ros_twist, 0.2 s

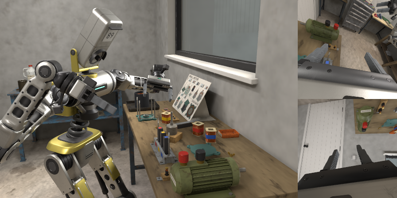R 418 -355 375, 75 34 -57, -55 80 -23, 54. L 364 99 306, 33 -83 -46, -85 -47 25, 110. Base. Camera 837 -955 584, -43 87 -24, 90 43 -3

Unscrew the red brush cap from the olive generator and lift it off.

right_twist: {linear: {x: 0.122, y: 0.165, z: -0.102}, angular: {x: -0.01, y: 0.06, z: -0.05}}
right_gripper: {position: 0.054}
left_twist: {linear: {x: 0.000, y: 0.000, z: 0.000}, angular: {x: 0.00, y: 0.00, z: 0.00}}
left_gripper: {position: 0.110}
cmd_vel: {linear: {x: 0.000, y: 0.000}, angular: {z: 0.00}}
